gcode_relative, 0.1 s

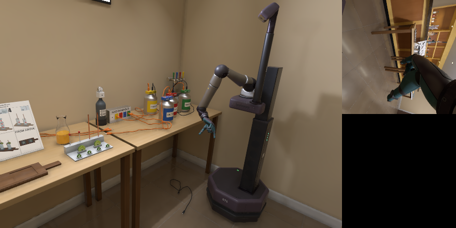R 171 406 793, -15 69 -71, -99 -16 5, 72, tips 15 -12 123, 15 106 124, 6 44 74, -10 40 66, -21 39 60. Base. Camera -485 1684 1390, 59 -74 -30, -77 -64 7

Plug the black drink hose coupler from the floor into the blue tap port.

G91 G1 X-0.1 Y-0.1 Z-10.7 A0.0 B0.0 C0.0 S71.2
